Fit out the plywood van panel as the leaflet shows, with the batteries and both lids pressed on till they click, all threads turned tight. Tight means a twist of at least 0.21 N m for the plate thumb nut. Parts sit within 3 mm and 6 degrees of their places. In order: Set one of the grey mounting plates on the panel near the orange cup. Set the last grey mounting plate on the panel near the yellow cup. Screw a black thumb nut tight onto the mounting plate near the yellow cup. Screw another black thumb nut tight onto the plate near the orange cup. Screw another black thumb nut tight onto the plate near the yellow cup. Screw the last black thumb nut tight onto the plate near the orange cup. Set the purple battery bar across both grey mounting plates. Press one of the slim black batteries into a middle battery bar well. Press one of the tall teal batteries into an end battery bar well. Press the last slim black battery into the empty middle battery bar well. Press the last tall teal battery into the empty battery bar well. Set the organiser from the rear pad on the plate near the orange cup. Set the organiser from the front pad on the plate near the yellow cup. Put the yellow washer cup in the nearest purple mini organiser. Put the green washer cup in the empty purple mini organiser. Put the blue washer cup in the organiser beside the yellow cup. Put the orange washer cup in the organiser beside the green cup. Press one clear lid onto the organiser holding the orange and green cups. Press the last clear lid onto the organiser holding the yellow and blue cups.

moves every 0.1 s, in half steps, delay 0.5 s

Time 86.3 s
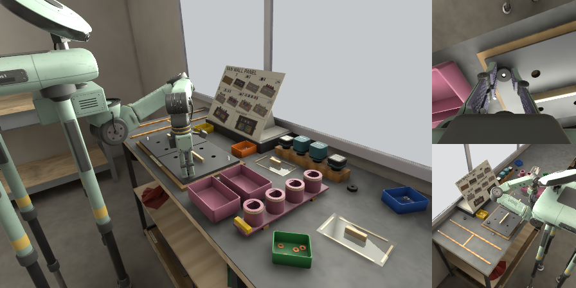C524 R465615450500600500492500600028e456561540

R499500498500610500500e496488502
R499500498500610500500
R499500498500608500500e498492501
R499500498500610500500
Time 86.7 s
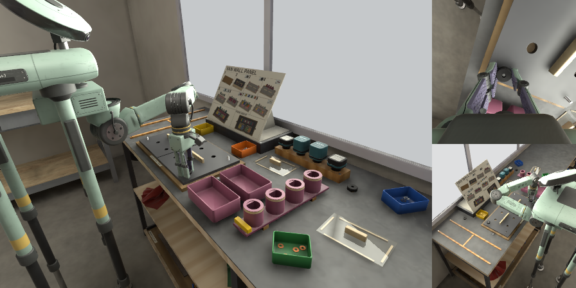C524 R466615450500600500568500573028e459569539

R497500499500612500500e500498500
R497500499500612500500e500498500
R497500499500612500500e500500500
R497500499500610500500e498496501
